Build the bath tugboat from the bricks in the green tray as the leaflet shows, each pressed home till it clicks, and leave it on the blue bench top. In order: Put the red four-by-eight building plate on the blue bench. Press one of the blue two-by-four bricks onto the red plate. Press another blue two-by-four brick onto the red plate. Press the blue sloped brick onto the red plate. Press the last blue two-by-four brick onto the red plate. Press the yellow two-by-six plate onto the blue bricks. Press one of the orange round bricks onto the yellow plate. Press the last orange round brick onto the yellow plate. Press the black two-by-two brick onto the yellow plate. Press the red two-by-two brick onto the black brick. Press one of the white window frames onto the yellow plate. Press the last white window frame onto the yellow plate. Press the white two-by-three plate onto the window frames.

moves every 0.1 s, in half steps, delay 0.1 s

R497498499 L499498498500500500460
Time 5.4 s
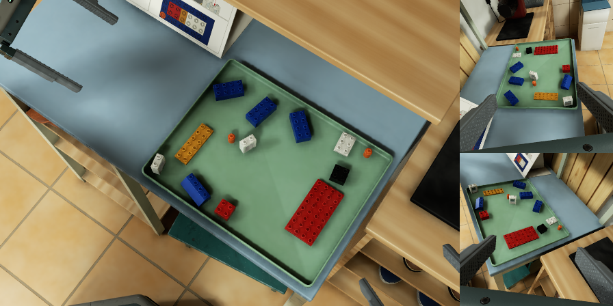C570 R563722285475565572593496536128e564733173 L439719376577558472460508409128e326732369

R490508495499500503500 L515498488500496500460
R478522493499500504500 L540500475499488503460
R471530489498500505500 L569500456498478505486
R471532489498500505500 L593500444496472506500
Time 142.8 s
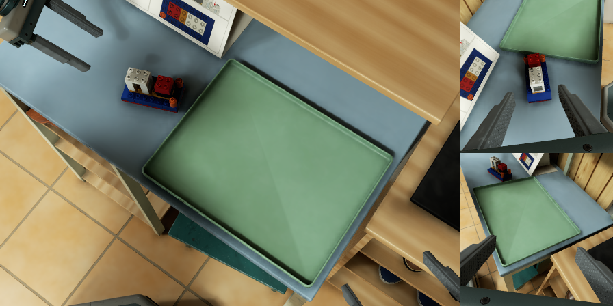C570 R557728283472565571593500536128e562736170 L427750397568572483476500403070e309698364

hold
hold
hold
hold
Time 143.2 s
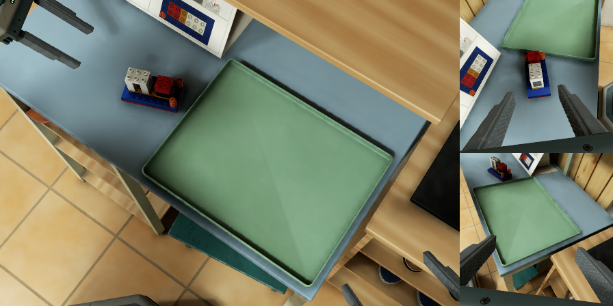C570 R557728283472565571593500536128e562736170 L424749398569570483476500403070e306699362

hold
hold
hold
hold
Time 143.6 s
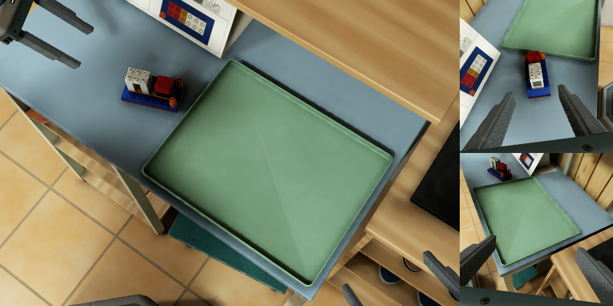C570 R557728283472565571593500536128e562736170 L424749398569570483476500403070e306699362

hold
hold
hold
hold
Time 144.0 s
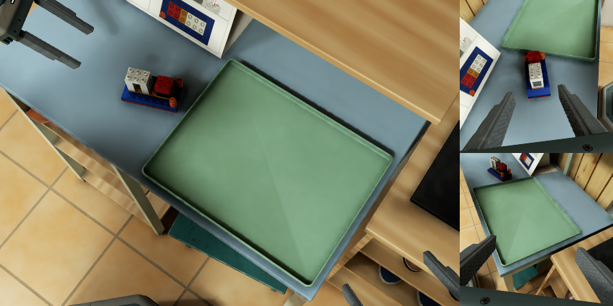C570 R557728283472565571593500536128e562736170 L424749398569571483476500403070e306699362

done
